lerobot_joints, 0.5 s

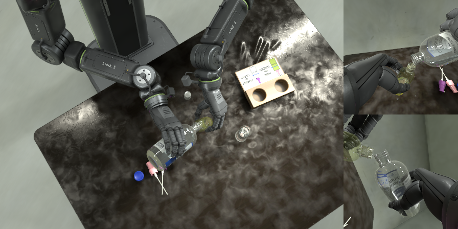R joints -3 12 -33 109 -73 -48 46, 514 -136 201, 73 -46 -51, 67 29 68, 54, tips 15 6 105, 17 72 105, 3 74 105, -11 74 102, -24 70 92. L joints 25 25 -60 106 -2 -57 95, 492 -13 135, 19 -55 -82, -97 -24 -6, 31, tips 13 -15 104, 20 -59 105, 5 -58 105, -9 -35 47, -18 -35 43. Torso joints 806. Base. Camera 662 -230 1287, -20 13 -97, 54 84 0
{"right_j1.pos": -3.0, "right_j2.pos": 12.5, "right_j3.pos": -33.4, "right_j4.pos": 109.1, "right_j5.pos": -72.9, "right_j6.pos": -47.6, "right_j7.pos": 46.0, "right_grip.pos": 68, "right_thumb_x.pos": 14.9, "right_thumb_y.pos": 6.0, "right_thumb_z.pos": 104.6, "right_index_x.pos": 17.5, "right_index_y.pos": 71.9, "right_index_z.pos": 105.3, "right_middle_x.pos": 3.4, "right_middle_y.pos": 74.2, "right_middle_z.pos": 105.2, "right_ring_x.pos": -10.8, "right_ring_y.pos": 74.1, "right_ring_z.pos": 102.2, "right_little_x.pos": -23.7, "right_little_y.pos": 70.2, "right_little_z.pos": 91.8, "left_j1.pos": 24.7, "left_j2.pos": 24.9, "left_j3.pos": -59.6, "left_j4.pos": 105.6, "left_j5.pos": -2.3, "left_j6.pos": -57.1, "left_j7.pos": 95.2, "left_grip.pos": 38, "left_thumb_x.pos": 12.8, "left_thumb_y.pos": -15.3, "left_thumb_z.pos": 104.3, "left_index_x.pos": 20.0, "left_index_y.pos": -59.0, "left_index_z.pos": 105.2, "left_middle_x.pos": 5.2, "left_middle_y.pos": -58.1, "left_middle_z.pos": 105.3, "left_ring_x.pos": -8.7, "left_ring_y.pos": -35.4, "left_ring_z.pos": 47.3, "left_little_x.pos": -18.2, "left_little_y.pos": -34.8, "left_little_z.pos": 43.0, "t1.pos": 806.3, "forward.pos": 0.0, "left.pos": 0.0, "turn_left.pos": 0.0}

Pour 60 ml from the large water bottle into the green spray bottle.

{"right_j1.pos": -2.7, "right_j2.pos": 12.5, "right_j3.pos": -34.2, "right_j4.pos": 109.3, "right_j5.pos": -74.6, "right_j6.pos": -48.2, "right_j7.pos": 43.6, "right_grip.pos": 49, "right_thumb_x.pos": 15.5, "right_thumb_y.pos": 40.0, "right_thumb_z.pos": 97.5, "right_index_x.pos": 16.8, "right_index_y.pos": 54.5, "right_index_z.pos": 103.5, "right_middle_x.pos": 3.8, "right_middle_y.pos": 63.5, "right_middle_z.pos": 104.1, "right_ring_x.pos": -9.8, "right_ring_y.pos": 70.2, "right_ring_z.pos": 102.0, "right_little_x.pos": -23.5, "right_little_y.pos": 69.1, "right_little_z.pos": 92.0, "left_j1.pos": 24.7, "left_j2.pos": 25.0, "left_j3.pos": -59.6, "left_j4.pos": 105.7, "left_j5.pos": -2.3, "left_j6.pos": -57.1, "left_j7.pos": 95.2, "left_grip.pos": 20, "left_thumb_x.pos": 13.9, "left_thumb_y.pos": -33.7, "left_thumb_z.pos": 100.4, "left_index_x.pos": 19.0, "left_index_y.pos": -50.1, "left_index_z.pos": 103.2, "left_middle_x.pos": 5.3, "left_middle_y.pos": -49.1, "left_middle_z.pos": 102.2, "left_ring_x.pos": -8.9, "left_ring_y.pos": -35.6, "left_ring_z.pos": 47.1, "left_little_x.pos": -17.9, "left_little_y.pos": -34.8, "left_little_z.pos": 42.9, "t1.pos": 806.4, "forward.pos": -0.1, "left.pos": -0.2, "turn_left.pos": 0.0}
